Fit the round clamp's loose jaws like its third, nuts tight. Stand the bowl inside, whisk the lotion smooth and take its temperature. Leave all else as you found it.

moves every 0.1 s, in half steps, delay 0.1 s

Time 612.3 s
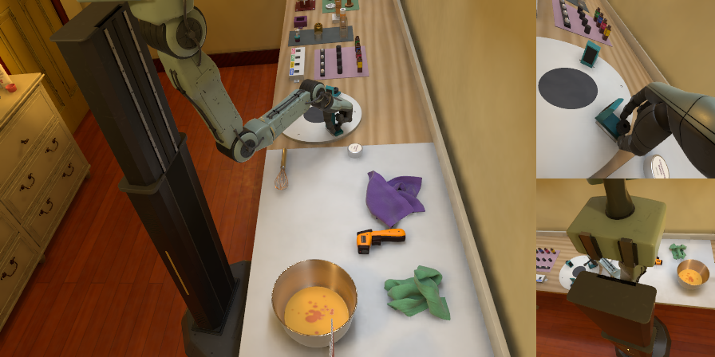C544 R531760579500600500579500561011t503535648i537577650m508554584r486550575e450700495

Rt496510500i504491500
Rt505511499i497490498
Rt509511499i493488497
Rt510506500i494492498
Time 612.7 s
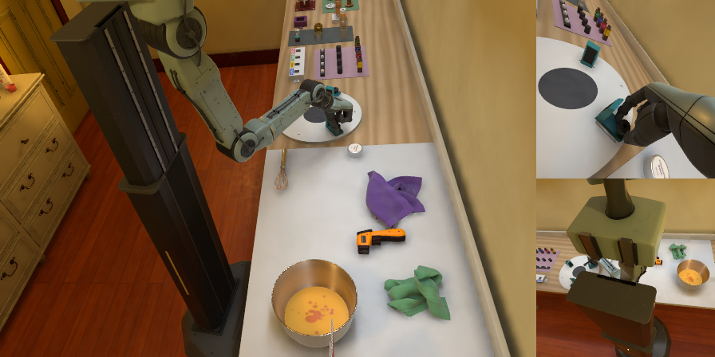C544 R531760579500600500579500561000t503543648i537570650m508554584r486550575e450700495

hold
Rt510505499i494493497
Rt511506498i494493496
Rt512506498i493493497
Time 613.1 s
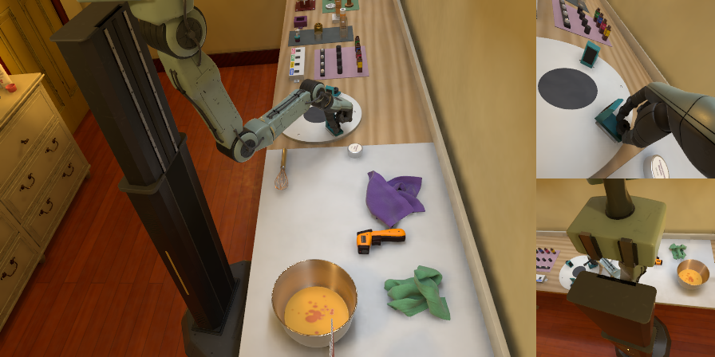C544 R531760579500600500579500561005t507539648i533574650m508554584r486550575e450700495

Rt513507498i493493497
Rt513508497i493492497
Rt512510497i494491497
Rt510511497i495490497
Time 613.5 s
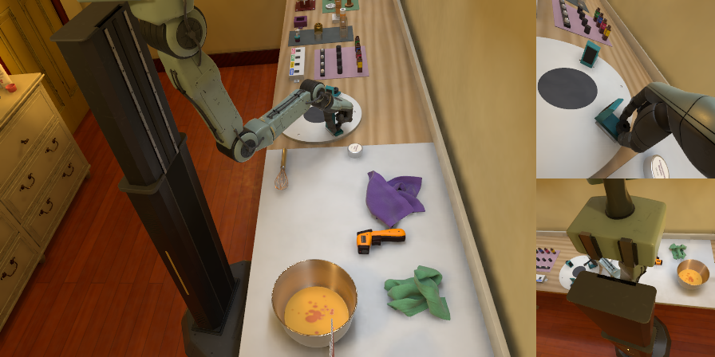C544 R531760579500600500579500561011t516535648i525577650m508554584r486550575e450700495

Rt504499500i496501500
Rt502496499i498503499
Rt501496499i500504499
Rt496497500i504503500
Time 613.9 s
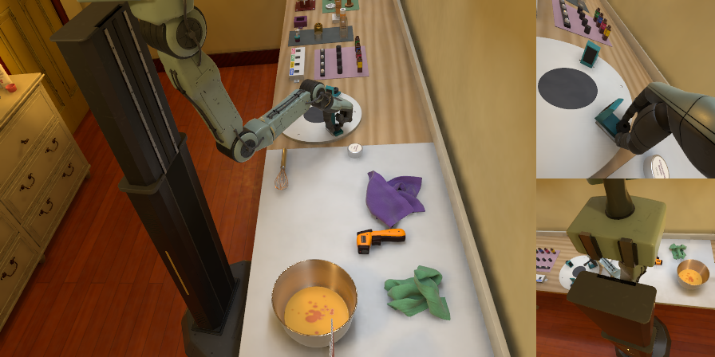C544 R531760579500600500579500561016t519532648i521581650m508554584r486550575e450700495

Rt489501500i511499500
Rt483506500i515494500
Rt484509500i514491500
Rt492509500i507491500
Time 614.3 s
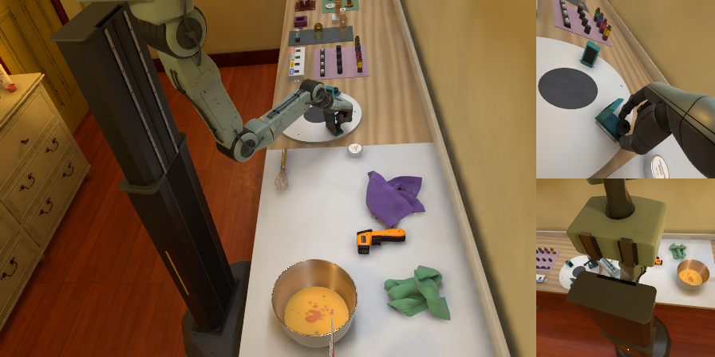C544 R531760579500600500579500561011t503535648i537577650m508554584r486550575e450700495

Rt502510500i500491499
Rt508512499i494489497
Rt509511499i493489497
Rt510506500i495493498
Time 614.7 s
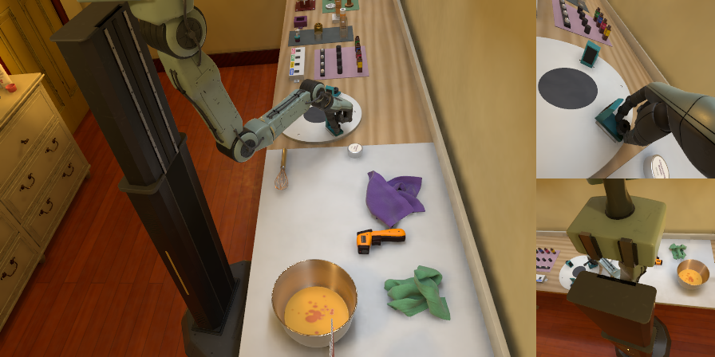C544 R531760579500600500579500561000t503543648i536570650m508554584r486550575e450700495

Rt510505499i495493497
Rt511505499i494493497
Rt512506498i493493497
Rt512506498i492493497
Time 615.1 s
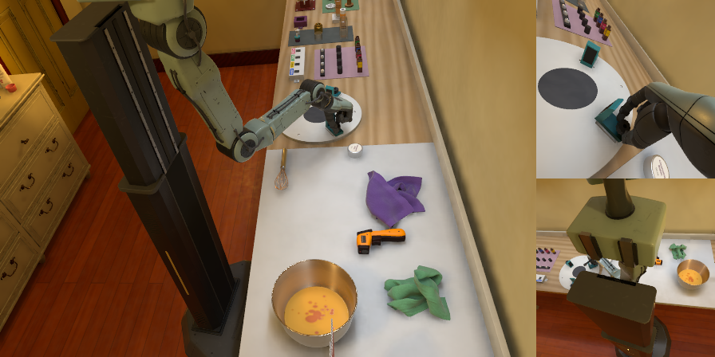C544 R531760579500600500579500561005t507539649i532574650m508554584r486550575e450700495

Rt513508497i493492496
Rt512509497i493491497
Rt511511497i495490497
hold
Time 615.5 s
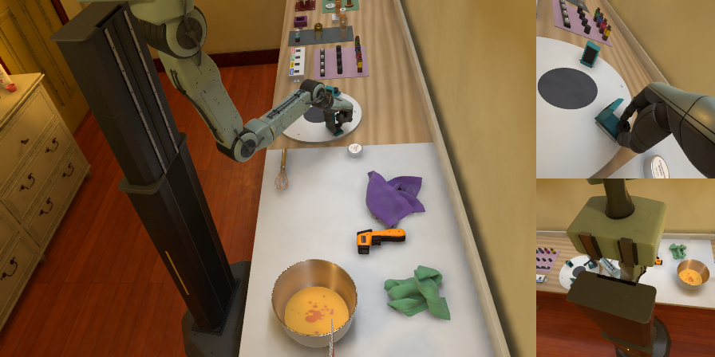C544 R531760579500600500579500561012t518535649i522578650m508554584r486550575e450700495

Rt502498499i498502499
Rt501495499i500505499
Rt499496500i502504500
Rt492499500i508501500
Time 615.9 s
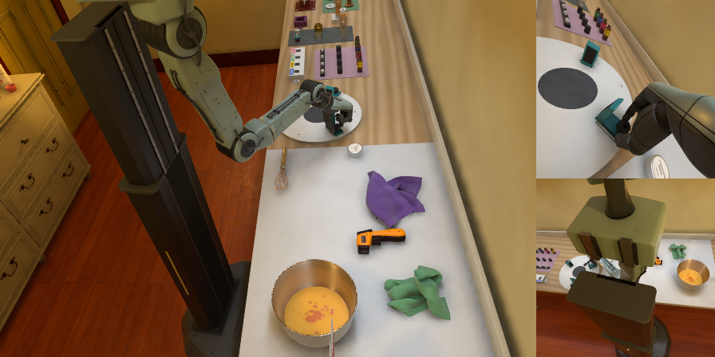C544 R531760579500600500579500561018t518531648i522582650m508554584r486550575e450700495

Rt485504500i513496500
Rt483508500i515492500
Rt489509500i511491500
Rt498510499i503491499
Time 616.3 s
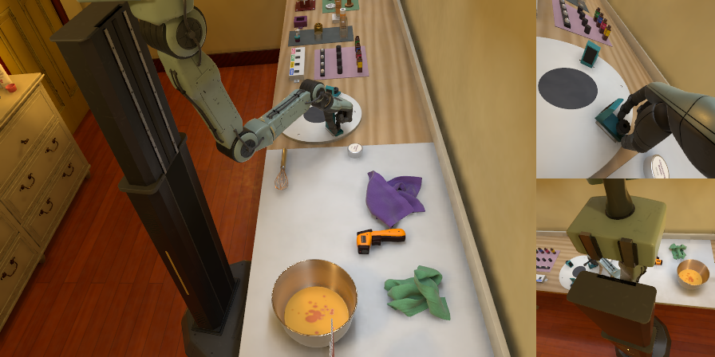C544 R531760579500600500579500561006t501539648i539574650m508554584r486550575e450700495

Rt506511499i496489498
Rt509511499i493489497
Rt510506500i495492498
Ri495493498
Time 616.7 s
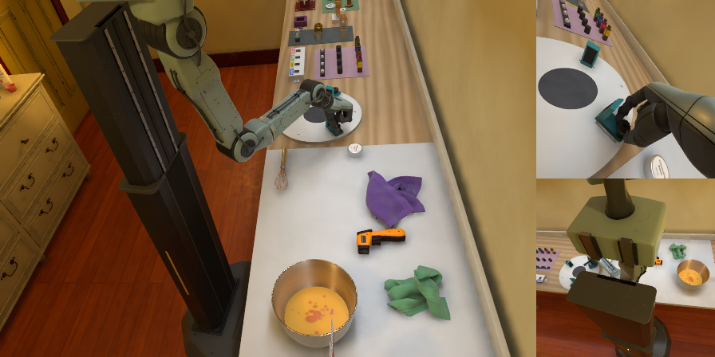C544 R531760579500600500579500561000t503543648i536570650m508554584r486550575e450700495

Rt510505499i494494497
Rt511506499i493494497
Rt512506498i492493497
Rt513507498i493492497
